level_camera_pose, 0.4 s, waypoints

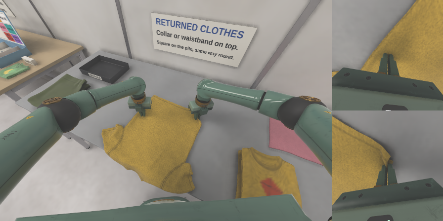R 171 566 397, 0 100 -1, 97 0 25, 5. L -132 572 422, 1 100 -1, 100 -1 -4, 4. Base. Head -4 52. Camera 586, 0 79 62, 100 0 0
R543641349500600499597500525005 L467643355501600499600499496004 B500500500 E500500

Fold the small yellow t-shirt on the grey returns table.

R543641356501600500595499530006 L467644357500600499600500499007
